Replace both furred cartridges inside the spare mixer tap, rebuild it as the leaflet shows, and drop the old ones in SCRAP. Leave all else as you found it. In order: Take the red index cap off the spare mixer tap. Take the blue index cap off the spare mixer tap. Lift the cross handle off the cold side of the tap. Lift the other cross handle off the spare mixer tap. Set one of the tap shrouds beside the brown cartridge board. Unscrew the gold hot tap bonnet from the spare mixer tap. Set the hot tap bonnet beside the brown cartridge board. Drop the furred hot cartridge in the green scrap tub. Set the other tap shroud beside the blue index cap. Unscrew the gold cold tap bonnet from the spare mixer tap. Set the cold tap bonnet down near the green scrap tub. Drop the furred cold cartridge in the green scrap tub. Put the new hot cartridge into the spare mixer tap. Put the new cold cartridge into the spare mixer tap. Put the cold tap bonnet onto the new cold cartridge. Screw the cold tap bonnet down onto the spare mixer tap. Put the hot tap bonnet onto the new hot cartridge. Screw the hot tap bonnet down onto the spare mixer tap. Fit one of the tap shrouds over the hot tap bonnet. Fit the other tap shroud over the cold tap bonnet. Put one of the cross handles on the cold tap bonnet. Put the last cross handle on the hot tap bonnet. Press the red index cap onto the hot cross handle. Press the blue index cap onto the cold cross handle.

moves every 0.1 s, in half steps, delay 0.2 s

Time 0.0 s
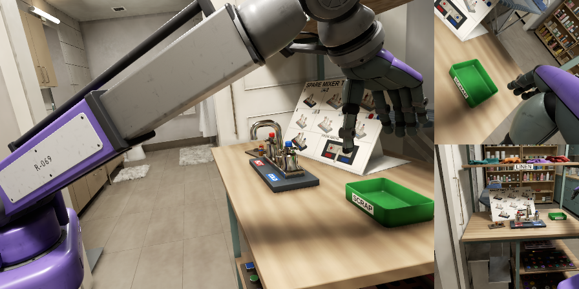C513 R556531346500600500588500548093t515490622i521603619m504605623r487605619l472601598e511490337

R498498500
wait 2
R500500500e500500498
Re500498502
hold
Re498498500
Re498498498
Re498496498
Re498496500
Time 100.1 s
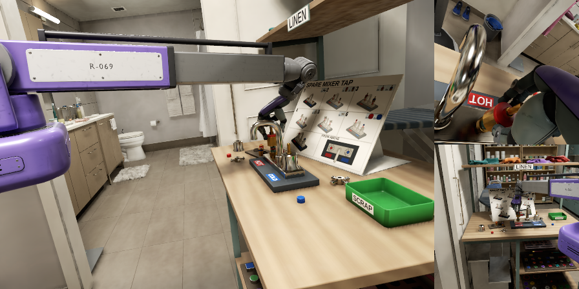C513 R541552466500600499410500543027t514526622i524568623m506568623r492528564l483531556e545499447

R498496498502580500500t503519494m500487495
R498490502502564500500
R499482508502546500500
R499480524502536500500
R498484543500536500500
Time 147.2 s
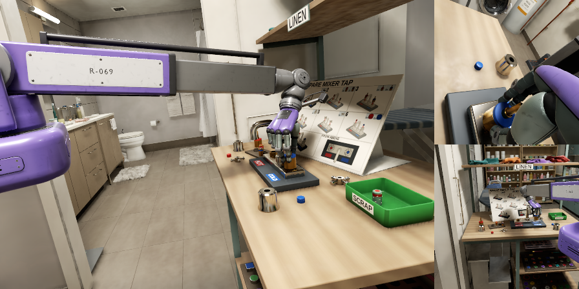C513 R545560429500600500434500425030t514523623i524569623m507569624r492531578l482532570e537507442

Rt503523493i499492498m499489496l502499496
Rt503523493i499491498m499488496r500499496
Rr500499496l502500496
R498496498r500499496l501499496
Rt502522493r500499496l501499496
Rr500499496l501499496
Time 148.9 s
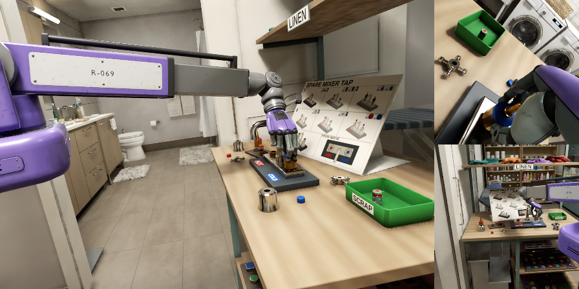C513 R545561429499600500515500401027t516526622i524568623m506568623r492528565l483531557e515506444

R498496498502378500500
R498496498502380498500
R496496499502382498500
R496496499502386498500
R498496498502390498500
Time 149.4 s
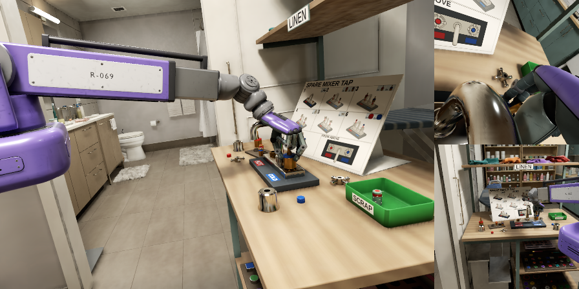C513 R545560429499600499595501469027t515526622i524569623m505568623r492528565l483531557e495505422

R498496498502392498500t499519494i498489498r499501498
R498496498502390500500
R498496498502386500500
R500496498504382501500
R500496498504380501500
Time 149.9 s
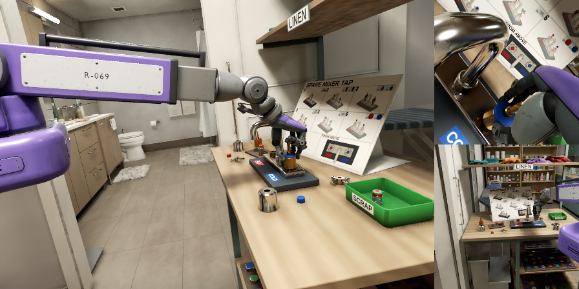C513 R545560429500600498582501557027t514527622i523569623m505569623r492529564l483531557e502505403

R498496498502380502500
R498496500502380502500t503519493m501487495
R498496500502378502500
R500496498500380502500
R498496498500380502500
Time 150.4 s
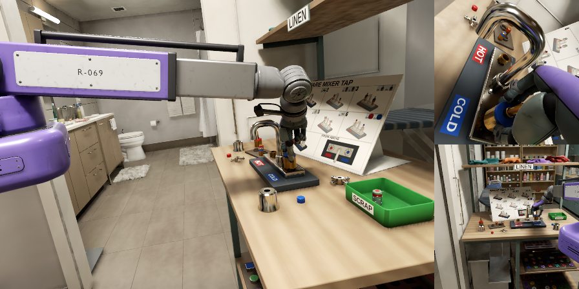C513 R545560429501600499506501600027t512526622i523568623m505569623r492529564l483531557e522505397

R498496498500382502500i499492498m500488496
R498496498500382502500t501510497i500496499m500495498r500500499l501500500
R498496498498382500500t500501500i500501500m500501500r500499500l501500500
R498496500498410502500t499500500r499500500l500500501
R498496500500452502500t499500500i500501500m500501500r500501500l500500501
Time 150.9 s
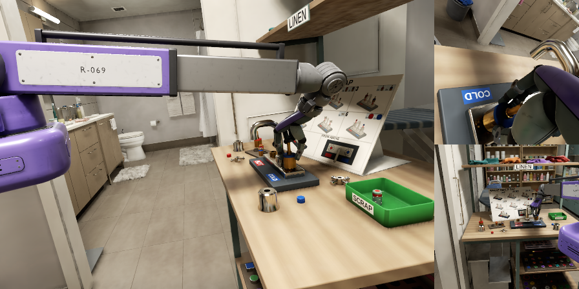C513 R545560429500600501413500550028t513525622i523568623m506569623r492529564l483531556e547506415

Rt499500499i500501500m500501500r500501500
Rt500500499i500502500m500502500r500500499
Rt501496499i500505500m500505500r500500501l500500501
Rt502493500i500508500m500508500r500501506l500500505
Rm500506500r500501507l500499507
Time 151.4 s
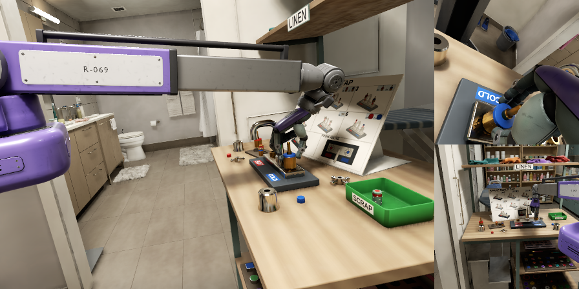C513 R545560429500600501402499521033t512522622i523569623m507571623r492529565l483531557e549506420

Rt502497500r500501504l500500506
Rt501500500r499501503l500500506
R500498498500532498500r499501503
R500498498500574498500l500500504
R498498498500608500500r500501503l500501502
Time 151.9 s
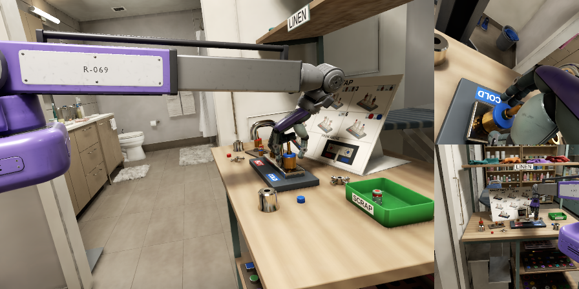C513 R545560429500600500403500522046t515516622i523577623m507578623r492530573l482530565e548506419

R498498498500618500500r500501503l500501502
R498498498500622500500l501501502
R498498498502622500500l500501502
R498498498502622500500r500500501l500501502
R498498498502620498500l500501502
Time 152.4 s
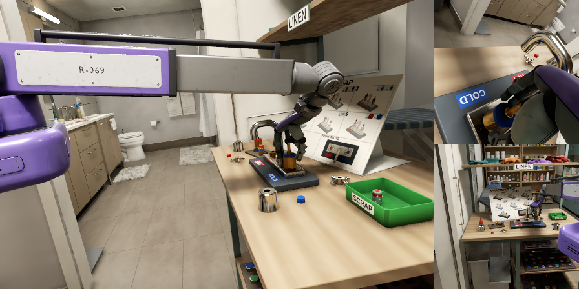C513 R545560429500600499447501585046t515517622i523577623m507578623r491531577l482531568e538506403

R498498498502620498500
R498496498500620498500
R498496500500620498500
R498498500499620496500
R498498500499618496500
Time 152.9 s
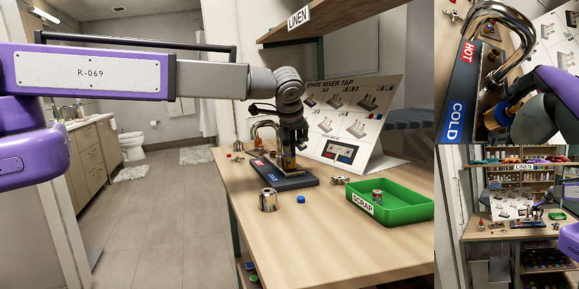C513 R545560428498600499552501585046t515517622i523577623m507578623r491532578l482532570e508505400

R498498500499612496500
R498496502499608496500
R500496500499608496500
R500496500498612498500
R502498500498618498500
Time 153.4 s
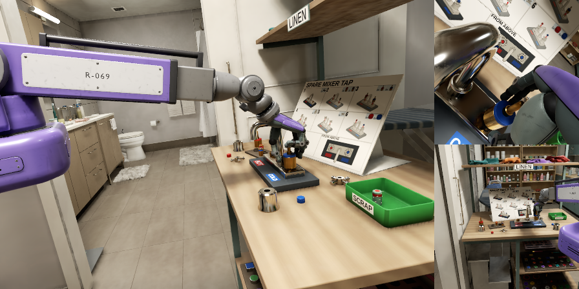C513 R544560429499600500600501507046t515517622i523577623m507578623r491532578l482532570e494505416

R502498500498620498500
R502498500498620498500
R500498500498620500500t500502500i500498500m500497500
R500498500498620500500t500505500i500495500m500495500
R500498498498620500500m500495500
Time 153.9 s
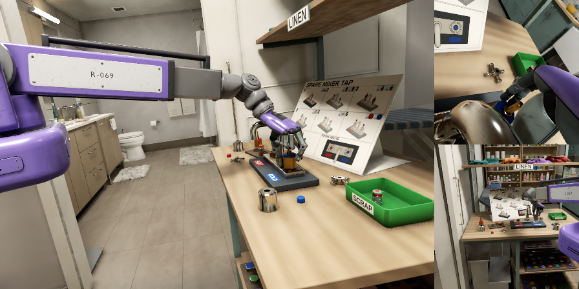C513 R545560429500600501562501421046t515517622i523577623m507578623r491532578l482532570e505505438

R500498498498620502500t500504500m500495500
R500498498498620502500t500504500i500497500m500495500
R500498498498620502500i500497500m500495500
R500496500498604502500t500504500i500497500m500495500
R500496498500562502500t500499500i500497500m500495500
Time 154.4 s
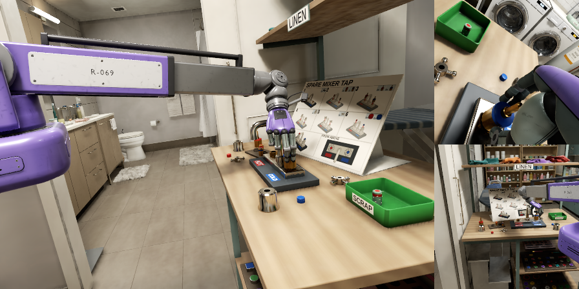C513 R545560429501600500467501406033t515522622i523572623m506570623r491532578l482532570e530506445

R500496498500524502500t500499500i500497500m500499500
Rt501502499i500501500m500498499
Rt502512497i500498500m499495498r500499497l501500499
Rt502519495i499493499m499490497r500499496l501499496
Rt502522493i499490498m499487495r500499496l502499496
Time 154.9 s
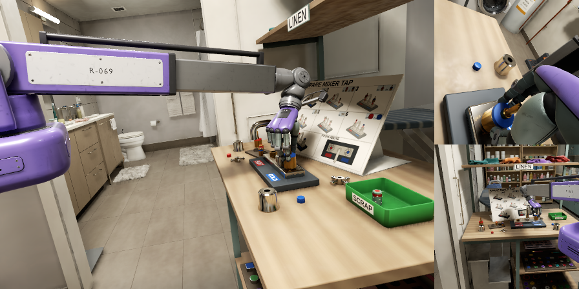C513 R545560429500600500434500425031t515523622i523570623m507568623r491532578l482532570e537506442

R498498498500498500500r500499496l502499496
R498498498500464500500t502521493i499491498m500487495r500499496l502500496
R498498498502422500500r500499496l501499496
R498498498502392500500r500499496l501499496
R498496498500382500500r500499496l500499496
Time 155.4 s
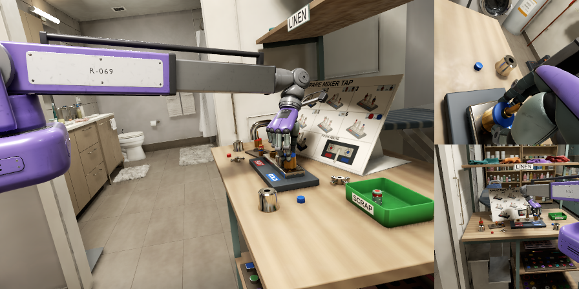C513 R545560429500600500446500416027t515525621i523568623m506567623r492530573l484531564e532506444

R500496498500380498500
R498498500500380498500r500499496
R498498500500380498500i499490498r500499496l500501499
R498498500500380498500
R498498500502380498500t500520494r500500496l501501499
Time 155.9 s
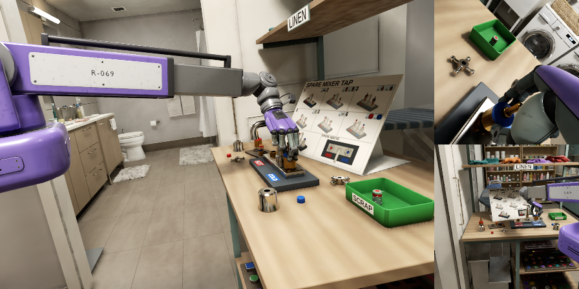C513 R545560429499600500531500405027t515525621i523568623m506566623r492529569l483530559e511505442

R498498500502380500500
R498498500502382500500
R496498501504384499500
R496498501504390499500
R496498501504394499500
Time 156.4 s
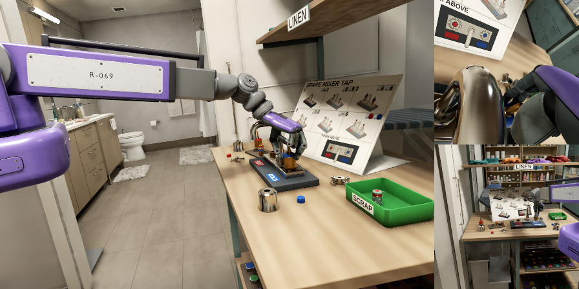C513 R545560428499600499599501485027t515526622i523569623m506567623r492528565l484531557e494504418

R498498500502394500500
R496498501502388502500
R496498501502382502500
R496498501504380501500
R496498499505380503500
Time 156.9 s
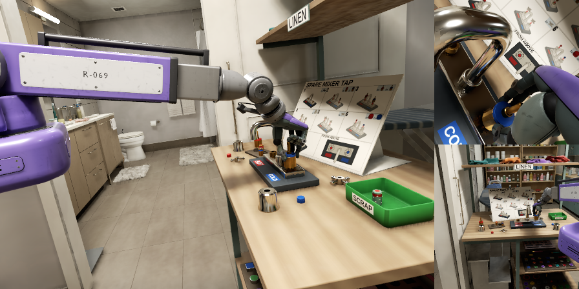C513 R545560429500600498578501562027t514527622i523569623m506568623r492528565l484531557e501504404

R496498499503380504500
R496498499501380504500
R496498499501380504500
R498498498501380504500
R498498498500380502500
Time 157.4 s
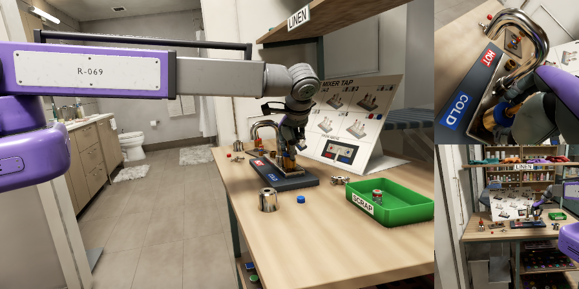C513 R545560429501600500480501598027t512526622i523568623m506568623r492528565l484531557e531505400

R498498498500382502500t503511497i499495499m500492498
R498498498498382502500t500501500i500499500m500499500r500500499
R498496498498402502500t500501500i500501500m500501500r500500501
R498496498500444502500t499500500i500501500m500502500r499500500
R498498500500480500500i500502500r500500499
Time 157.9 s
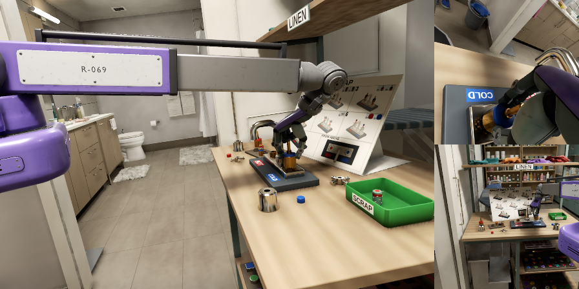C513 R545559429500600500407500536029t512524622i523568623m506568623r492528565l484531557e548506418

Rt500500499m500502500r500500499
Rt500497499i500505500m500504500
Rt501493499i500508500m500509499r500501504l499500504
Rt502493500r499501506l499500505
Rt502496500r499501505l499501509
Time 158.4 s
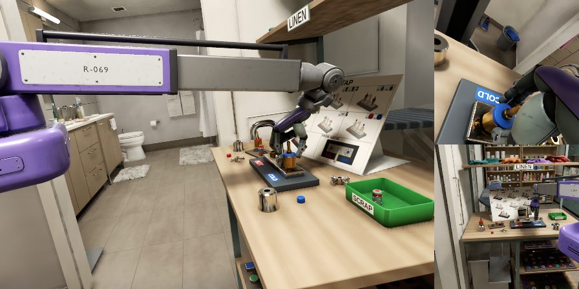C513 R545559429500600500402500521036t512521622i523572623m506572623r492528566l484531557e548506420

R500498498500516500500t502500500m500501500r500501503l500500505
R500498498500558500500t501501500r500501503
R498498498500596500500r500501503l500501502
R497498496500616500500r500501503l500501503
R498496498502620500500r500501503
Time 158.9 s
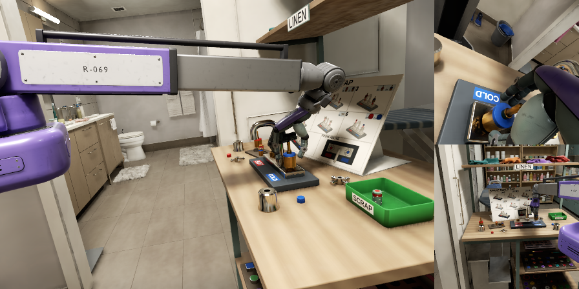C513 R545559429500600500406500535046t515517621i523578623m506578623r492530573l482531565e548506417

R498496498502620498500r500501503l500501502
R498498498502620498500l500501504
R498498498502622498500
R498498500502622498500
R498498498500620498500
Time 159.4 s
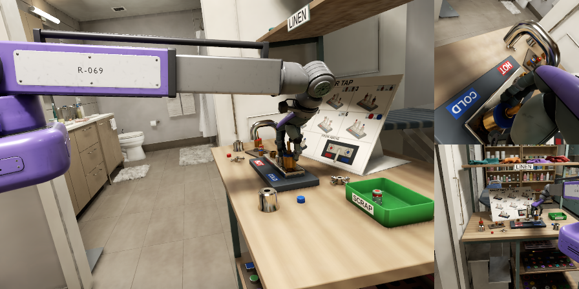C513 R545559429499600499487501599046t515517621i523578623m506578623r492531578l482532569e525505398

R498498498500620498500
R498498500500620498500
R498498500499618496500
R498498500499612496500
R498496500499608496500
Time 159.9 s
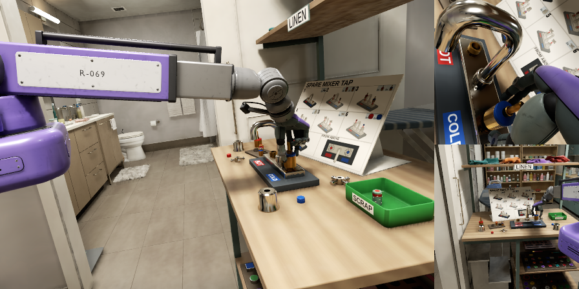C513 R545560428498600500577502564046t515517621i523578623m506578623r492532579l482532570e501504404

R500496502499608496500
R500498502497612496500
R500498500498616498500
R502498500498618498500
R502496500498620498500
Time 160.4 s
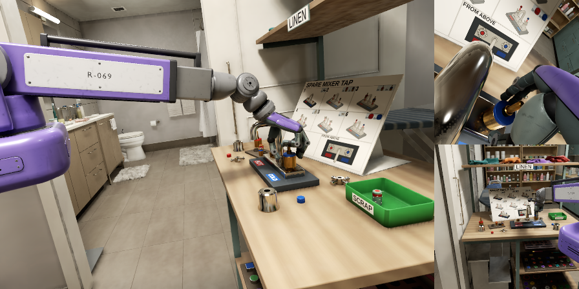C513 R544560429499600501597501477046t515517621i523578623m506578623r492532579l482532570e495504424

R500498500498622498500i500499500m500499500
R500498500498622500500t500504500i500495500m500496500
R500498498498620502500m500495500
R500496500498618502500i500495500m500495500
R500498498498620502500t500503500i500496500m500495500
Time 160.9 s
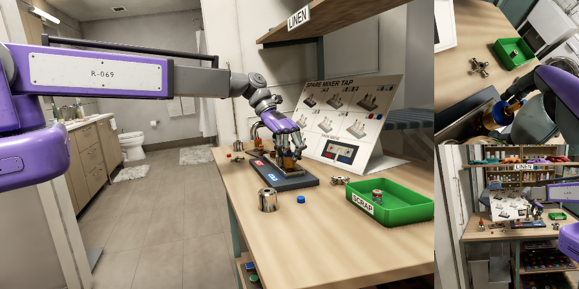C513 R545560429501600501533501406042t515518622i523575623m506576623r492532579l482532570e512505443

R500498498498620502500t500503500i500496500m500495500
R500498498498616502500t500503500i501496500m500496500
R500498498498580502500t500503500i501495500m500496500
Rt500504500i500495500m500495500
Rt500500501i500499500m501500500
